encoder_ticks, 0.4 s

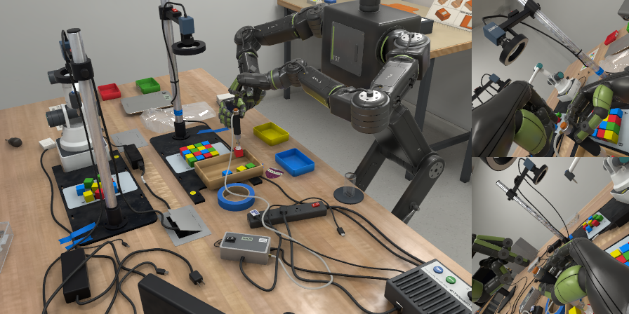R joints 60 54 -100 117 118 40 32, 478 -60 177, 29 96 -1, 96 -29 6, 18, tips 16 28 125, 21 62 126, 4 60 125, -12 59 121, -28 57 109. L joints 79 33 -87 123 18 -54 60, 478 -48 229, 50 -26 -83, -54 65 -53, 0, tips 21 -44 80, 17 -48 124, 6 -44 74, -10 -40 66, -22 -39 60. Torso joints 428. Base. Camera 1064 1195 846, -36 -78 -51, -89 44 -5
2731,2664,915,3375,3389,2503,2416,18,16,28,125,21,62,126,4,60,125,-12,59,121,-28,57,109,2951,2420,1061,3451,2256,1429,2727,0,21,-44,80,17,-48,124,6,-44,74,-10,-40,66,-22,-39,60,428,0,0,2048

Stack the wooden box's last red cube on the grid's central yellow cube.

2779,2731,947,3258,3086,2359,2796,3,15,43,121,21,56,124,4,54,123,-12,58,121,-28,58,109,2982,2288,1074,3292,2302,1446,2697,0,22,-44,81,17,-48,125,6,-44,74,-10,-40,66,-22,-38,60,428,0,0,2048
